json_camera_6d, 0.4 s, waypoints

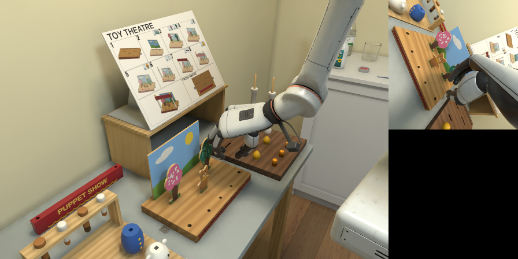R 109 71 914, -7 59 80, -99 -16 3, 28, tips 21 42 176, 33 91 178, 9 91 178, -14 57 94, -30 56 85. Base. Camera 610, -2 -86 -50
{"arm": {"position": [0.109, 0.071, 0.914], "rotation": [-0.145, 0.789, -0.597, -0.987, -0.155, 0.035], "gripper": 0.028, "thumb": [0.021, 0.042, 0.176], "index": [0.033, 0.091, 0.178], "middle": [0.009, 0.091, 0.178], "ring": [-0.014, 0.057, 0.094], "little": [-0.030, 0.056, 0.085]}, "base": [0.000, 0.000, 0.000]}

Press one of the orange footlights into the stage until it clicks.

{"arm": {"position": [0.248, 0.066, 0.969], "rotation": [0.222, 0.568, -0.793, -0.973, 0.070, -0.222], "gripper": 0.028, "thumb": [0.021, 0.041, 0.176], "index": [0.033, 0.091, 0.178], "middle": [0.009, 0.091, 0.178], "ring": [-0.014, 0.057, 0.094], "little": [-0.030, 0.056, 0.084]}, "base": [0.000, 0.000, 0.000]}
